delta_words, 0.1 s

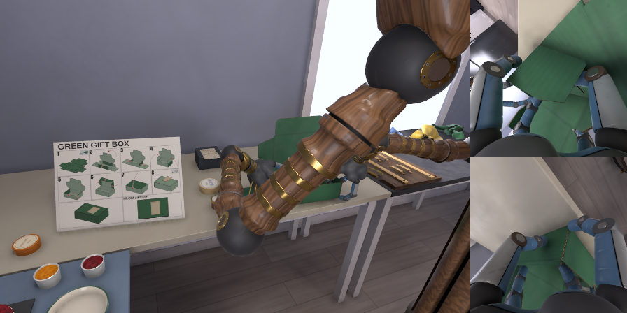R 448 574 956, -17 88 43, -93 0 -37, 16, tips 0 -18 178, 64 0 178, -1 18 174, -99 8 181. L 225 582 935, 79 57 22, -55 82 -16, 52, tips 0 42 178, 83 0 184, 0 -30 179, -103 -2 180. Base. Camera 632, 2 44 90, 100 -4 0

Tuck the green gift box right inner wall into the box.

R up 4 tipaway 1 ccw 1 close 16t500500500i500500500m500489493r497502499 L right 1 down 4 tipaway 0 open 14t500515504i492501501m500500500r506499502 B500500500
